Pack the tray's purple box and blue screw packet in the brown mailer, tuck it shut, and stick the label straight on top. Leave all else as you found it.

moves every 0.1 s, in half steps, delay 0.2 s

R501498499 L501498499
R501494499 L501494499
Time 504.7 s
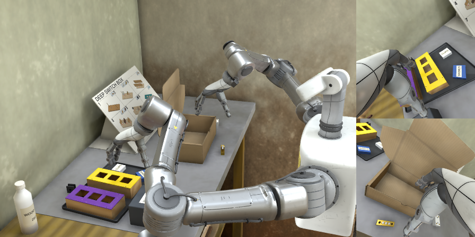C525 R527684653500600500407500537104t509490633i525612635m507613635r489613631e605665704 L453688574500600500593500463104t509510633i525388635m507387635r489387631e483668480

R503486497e497490500 L501486499e500490503
R503474497e497476500 L503474497e499478501
R503462497e497464500 L503462497e499466501
R501452499e496458498 L503452497e500456503
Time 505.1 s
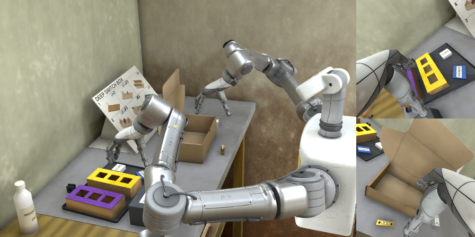C525 R527683653500600500407500537104t509490633i525612635m507613635r489613631e605664704 L452686574500600500593500463104t509510633i525388635m507387635r489387631e483667480

R501446499e493458498 L501446499e500456506
R501450499e493460498 L501450499e498458504
R500452497e494458500 L501454499e500458503
R501458499e496460498 L501458499e499462501
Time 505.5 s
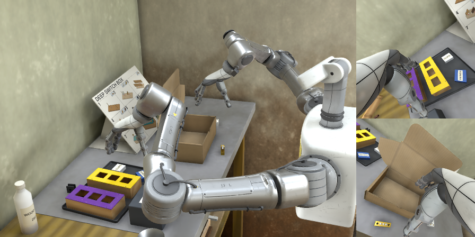C525 R527673653500600500407500537104t509490633i525612635m507613635r489613631e605655704 L453676574500600500593500463104t509510633i525388635m507387635r489387631e483658480

R503456497e497460500 L500456497e500462503
R503458497e497464500 L503458497e499462501
R501460499e497464500 L503462497e499464501
R501460499e497462500 L503460497e499462501
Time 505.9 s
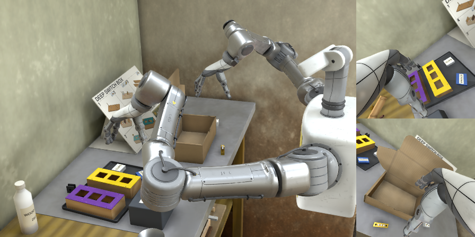C525 R527663653500600500407500537104t509490633i525612635m507613635r489613631e605644704 L453666574500600500593500463104t509510633i525388635m507387635r489387631e483647480

R501458499e497460500 L501458499e500460503
R503460497e496464498 L501458499e497464503
R503456497e494462500 L501458499e500462503
R500454497e494460500 L501456499e500460503
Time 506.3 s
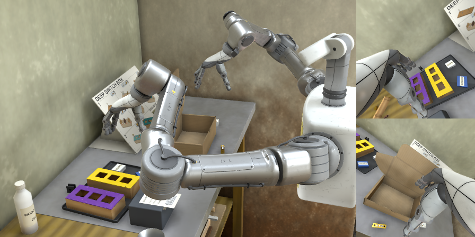C525 R527655653500600500407500537104t509490633i525612635m507613635r489613631e605636704 L453658574500600500593500463104t509510633i525388635m507387635r489387631e483639480

R500458497e496462498 L503458497e499462501
R503464497e497466500 L502462496e499466501
R503462497e499464501 L503460497e499464501
R501464499e499462501 L501464499e499464501
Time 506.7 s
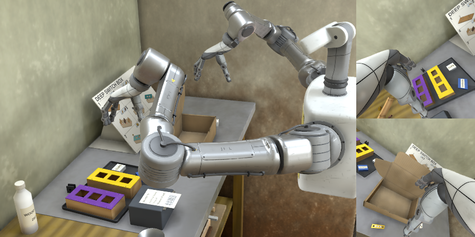C525 R527646653500600500407500537104t509490633i525612635m507613635r489613631e605627704 L453650573500600500593500463104t509510633i525388635m507387635r489387631e483631480

R501472499e499470501 L501474499e499472501
R503484497 L501486499e499488501
Le500496503
hold
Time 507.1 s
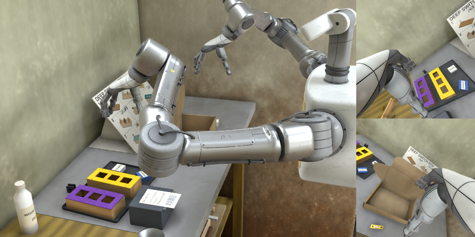C525 R527641654500600500407500537104t509490633i525612635m507613635r489613631e605622704 L453644574500600500593500463104t509510633i525388635m507387635r489387631e483625480

hold
hold
R500498494m500499500r500499500 L497502494500506500500t500499500i500501500m500501500r500501500
R497498491500502500500t501504501i500496501m500496500r500496500 L492510491500512500500t501496501i500504501m500504500r500504500
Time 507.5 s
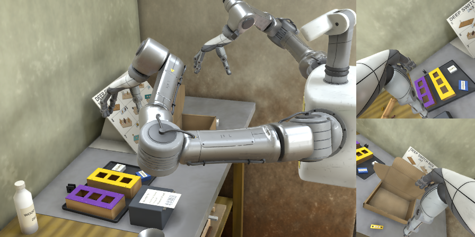C525 R527641653500600500407500537104t509490633i525612635m507613635r489613631e605622704 L452644574500600500593500463104t509510633i525388635m507387635r489387631e483624480

R493498484500504500500t501507501i500493501m500493500r500493500 L481520485501522501500t500494501m500503500r500505500
R489496477501506499500t502510500i500490500m500490500r500491500 L474526484501530501500t500484503i500509502m500506500
R487496469503508500500t502510500i500490499m500489500r500490500e459480489 L468532481500536500500t500499500i500502500m500502500
R482496464503508500500t502510500i500491499m500489500r500489500e459468486 L466532482501538499500t499495500i500503500m500502500
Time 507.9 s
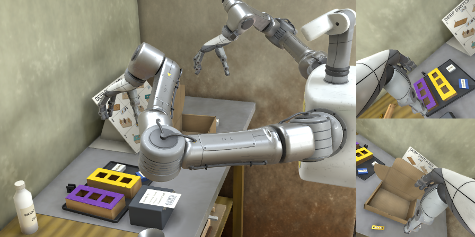C525 R526641652500600500408500539094t510496634i525606636m506607635r489607631e602622704 L450647572500600500588500452097t510505634i525391636m507391635r489391631e484626477

R480496458500510500500t502509500i500491500m500490500r500489500e457462483 L468532481503538500500t499507498i500497499m500499500
R480496456500510500500t502509500m500495500r500495500e447464476 L469534482501538501500
R477496456500512500500t501504500i500494500m500495500r500495500e443464472 L468534484501538501500
R477498456500512500500t501503500i500496500m500496500r500496500e444466470 L468534484500538500500
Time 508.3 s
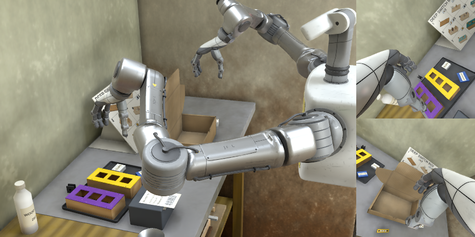C525 R522641644501600501411500545069t512508634i525593635m506593635r489593631e594616701 L442655569500600500571500430092t510502634i525394636m506393635r489392631e485631470

R477496456501512499500t500508500i500495500e446462469 L468534484500538500500
R477496456501510499500t500501500i500499500m500499500r500499500e448462466 L469532485500538500500
R477496456500512500500t500503500i500497500m500498500e451460463 L471534484501538501500
R480498456501512501500t500497500i500501500m500499500e454460461 L472534485501538501500
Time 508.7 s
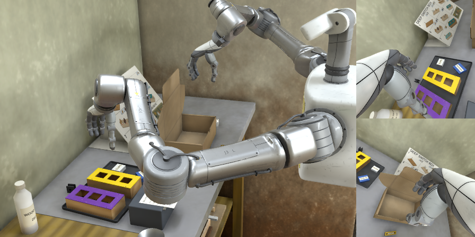C525 R516640635502600501415501553057t513515634i525587635m506589635r489589631e583608695 L435662566500600500549500413096t509505634i525393636m506392635r489392631e486635468

R480496456501512501500e456460459 L472536485501538501500
R478496457500510500500e457462455 L473540487500538500500
R477496458500510500500e460462455 L476544487499538501500
R478498457500512500500e460460450 L479546490499538501500
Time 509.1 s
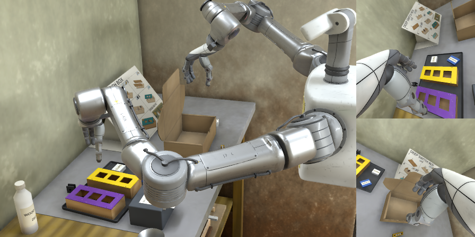C525 R511640625502600502421500561058t512513634i525588635m506588635r489589631e571596685 L428672562500600501520501402096t509505634i525393636m506392635r489392631e485640471

R478496457500512500500e463460450 L483550491499538501500
R478496457500512500500e464464448 L487554495500538500500
R480496461500510500500e471464450 L492562497500538500500
R482498464500508500500e477466453 L496570498500538503500
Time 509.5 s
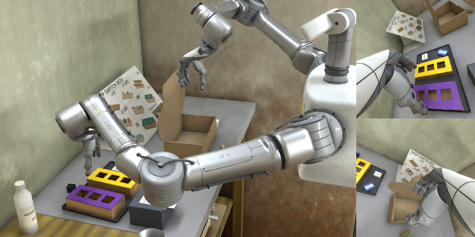C525 R506640617503600502425501567059t512513634i525588635m506588635r489589631e565590677 L424681561500600500496500400096t509505634i525393636m506392635r489392631e484643476

R487496471500508500500e477478461 L500572500500538503500
R492498477500506500500e478492471 L503570500499536501500
R495498486501504501500e486494480 L504554502499526501500
R499498493e495492486 L506534503499518501500
